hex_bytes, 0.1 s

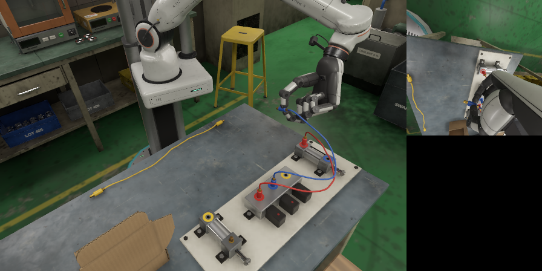R 199 483 650, -90 29 -33, 39 88 -29, 0, tips 24 52 154, 27 78 156, 9 64 89, -15 61 80, -32 59 72. Base. Camera 1476, -4 65 76, 100 6 0

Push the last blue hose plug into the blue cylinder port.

7A484A7B58117FF96AFFF800800800800800800800800800800800800800800800800800800
